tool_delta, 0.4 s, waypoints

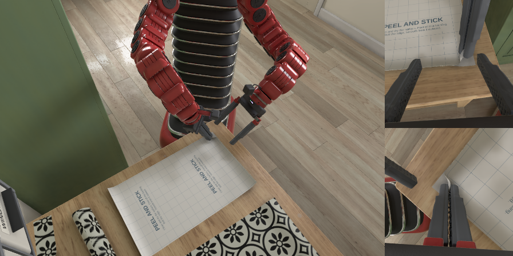R 58 778 508, 41 91 7, -36 24 -90, 2. L 112 741 503, -66 64 -38, -50 -1 86, 80. Camera 1595, 0 82 57, 100 0 0

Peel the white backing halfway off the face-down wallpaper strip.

R499499502508497504498 L481496540499500502500
